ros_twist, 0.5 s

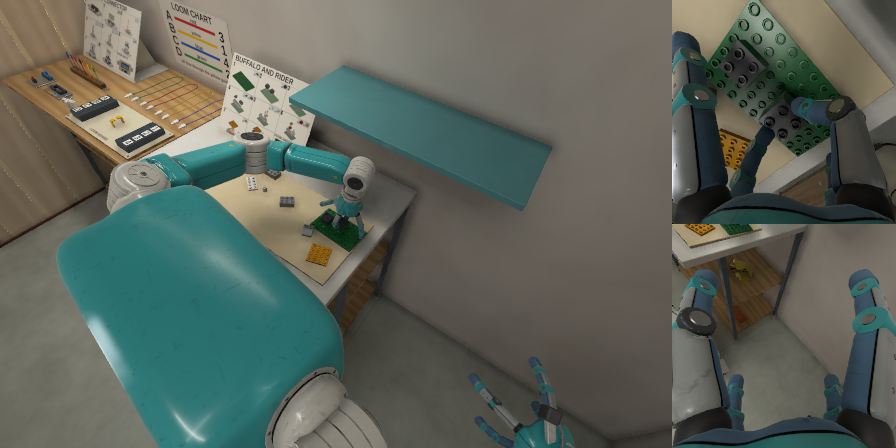R 302 -428 229, 57 65 -50, 50 -76 -42, 126, tips 0 -73 123, 72 0 123, 0 72 123, -72 0 123. L 488 122 60, 0 16 -99, 100 9 1, 25, tips 0 18 122, 84 0 118, 0 -20 122, -75 0 122. Base. Camera -31 -290 827, 49 41 -76, 70 -71 7

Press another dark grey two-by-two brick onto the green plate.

right_twist: {linear: {x: 0.000, y: 0.000, z: 0.000}, angular: {x: 0.00, y: 0.00, z: 0.00}}
right_gripper: {position: 0.126}
right_thumb: {thumb_x: 0.000, thumb_y: 0.000, thumb_z: 0.000}
right_index: {index_x: 0.000, index_y: 0.000, index_z: 0.000}
right_middle: {middle_x: 0.000, middle_y: 0.000, middle_z: 0.000}
right_ring: {ring_x: 0.000, ring_y: 0.000, ring_z: 0.000}
left_twist: {linear: {x: 0.002, y: -0.009, z: -0.022}, angular: {x: 0.02, y: 0.03, z: 0.01}}
left_gripper: {position: 0.010}
left_thumb: {thumb_x: 0.000, thumb_y: 0.000, thumb_z: 0.000}
left_index: {index_x: 0.000, index_y: 0.000, index_z: 0.000}
left_middle: {middle_x: 0.000, middle_y: 0.000, middle_z: 0.000}
left_ring: {ring_x: 0.000, ring_y: 0.000, ring_z: 0.000}
cmd_vel: {linear: {x: 0.000, y: 0.000}, angular: {z: 0.000}}
